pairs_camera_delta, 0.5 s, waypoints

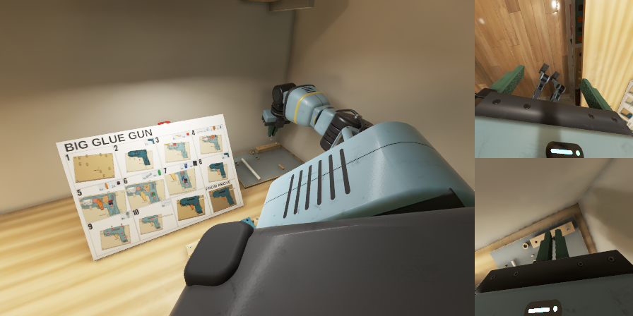R 153 -111 886, -9 59 80, 97 -13 21, 8. L -389 294 -65, 0 83 56, -8 -55 83, 110. Base. Head -70 34. Camera 490, 0 -83 -55

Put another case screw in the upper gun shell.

R: position x=-34 y=-23 z=-89 rotation rx=-0.5 ry=-28.3 rz=-19.1 grip=-3 | L: position x=-1 y=+0 z=+1 rotation rx=+0.1 ry=+0.0 rz=+0.1 | base forward=+0 left=+0 turn_left=+0.0
